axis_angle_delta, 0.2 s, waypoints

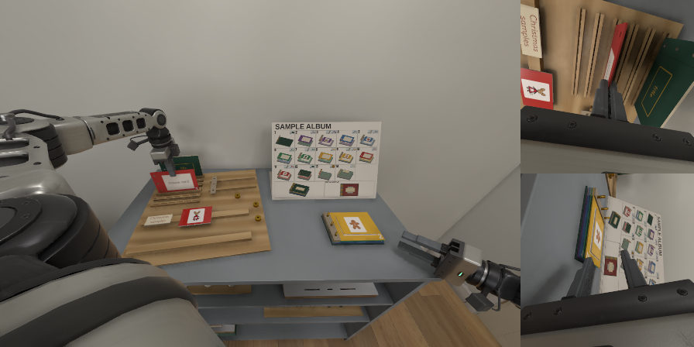R 569 -99 68, 12 98 -18, -14 19 97, 40. L 322 644 109, -1 0 -100, 69 72 -1, 1. Base. Camera 108 53 508, 63 49 -60, 62 -79 0

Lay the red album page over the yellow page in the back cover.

right position: 0.0 0.0 0.0; rotation: 0.68 0.72 -0.11 0.1
left position: 0.1 0.1 0.5; rotation: 0.72 -0.69 -0.09 0.4; gripper: 0.0
